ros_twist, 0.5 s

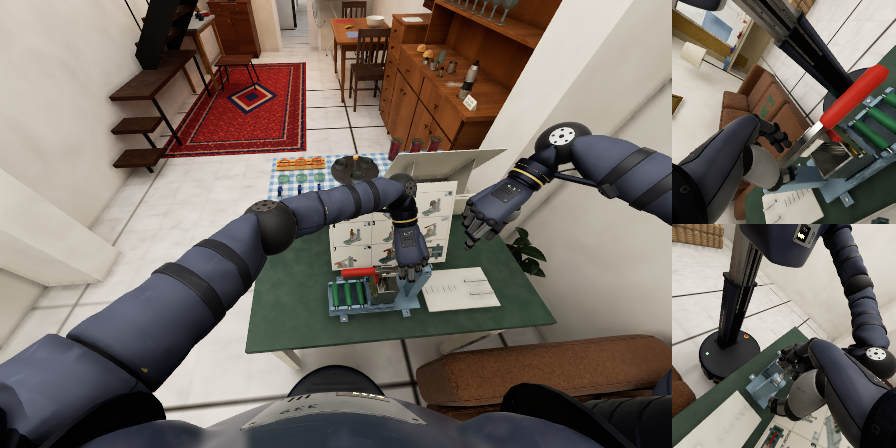R 402 -328 1111, -13 -2 -99, -40 92 4, 31, tips 15 15 124, 15 79 126, 6 43 74, -10 40 66, -21 39 59. L 405 -190 976, -1 -24 -97, 100 -1 -1, 26, tips 15 -26 124, 23 -67 126, 6 -68 125, -10 -40 65, -21 -39 60. Base. Head -1 52. Camera 126 -2 1525, 62 -1 -78, -2 -100 0

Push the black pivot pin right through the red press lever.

right_twist: {linear: {x: 0.000, y: 0.000, z: 0.000}, angular: {x: 0.00, y: 0.00, z: 0.00}}
right_gripper: {position: 0.032}
right_thumb: {thumb_x: 0.000, thumb_y: 0.000, thumb_z: 0.000}
right_index: {index_x: 0.000, index_y: 0.000, index_z: 0.000}
right_middle: {middle_x: 0.000, middle_y: 0.000, middle_z: 0.000}
right_ring: {ring_x: 0.000, ring_y: 0.000, ring_z: 0.000}
right_little: {little_x: 0.000, little_y: 0.000, little_z: 0.000}
left_twist: {linear: {x: 0.001, y: 0.000, z: 0.082}, angular: {x: 0.00, y: 0.00, z: 0.00}}
left_gripper: {position: 0.026}
left_thumb: {thumb_x: 0.000, thumb_y: 0.000, thumb_z: 0.000}
left_index: {index_x: 0.000, index_y: 0.000, index_z: 0.000}
left_middle: {middle_x: 0.000, middle_y: 0.000, middle_z: 0.000}
left_ring: {ring_x: 0.000, ring_y: 0.000, ring_z: 0.000}
left_little: {little_x: 0.000, little_y: 0.000, little_z: 0.000}
cmd_vel: {linear: {x: 0.000, y: 0.000}, angular: {z: 0.000}}
head: {pan: 0.00, tilt: 0.00}
